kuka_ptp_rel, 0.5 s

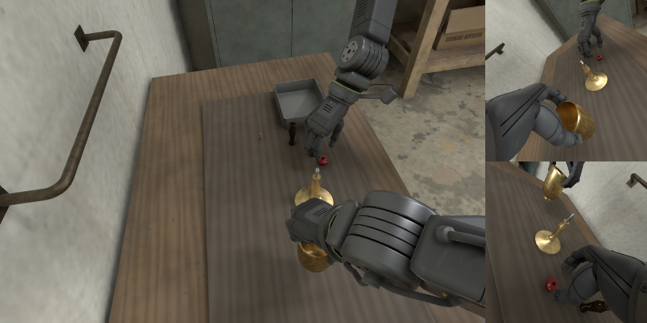R joints 98 32 -125 106 -130 32 -119, 519 -58 801, 0 0 -100, 78 63 0, 37, tips 12 15 104, 20 64 105, 6 64 105, -8 33 55, -18 33 50. L joints 96 52 -110 90 113 -41 -32, 567 202 871, 0 -1 -100, -53 85 -1, 48, tips 11 -7 104, 20 -67 105, 6 -68 105, -8 -36 47, -19 -35 43. Torso joints 651. Camera 625 433 1316, 11 -66 -74, -99 -5 -10

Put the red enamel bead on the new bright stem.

R: PTP_REL {A1 -0.19, A2 -0.01, A3 0.01, A4 -0.10, A5 -0.20, A6 -0.03, A7 0.08}
R: GRIP(36.5)
L: PTP_REL {A1 -0.02, A2 -0.03, A3 0.02, A4 -0.06, A5 0.04, A6 -0.02, A7 -0.04}
L: GRIP(33.5)
L: SET_thumb({thumb_x 1.5, thumb_y -2.3, thumb_z -1.4})
L: SET_index({index_x -0.2, index_y 1.3, index_z -0.5})
